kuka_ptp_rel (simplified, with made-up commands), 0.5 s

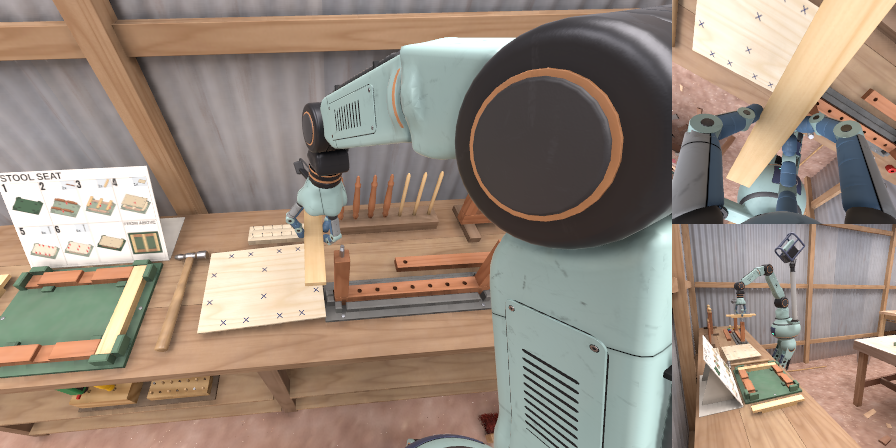R joints -21 20 98 6 55 108, 459 206 1079, -1 12 -99, -1 -99 -12, 34, tips 0 -35 146, 13 16 142, -13 16 142. Torso joints 313. Base. Head -5 48. Camera 48 203 1563, 67 -6 -74, -9 -100 0

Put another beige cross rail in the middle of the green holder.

GRIP(19.3)
SET_base({forward 0.0, left 74.5, turn_left -0.02})
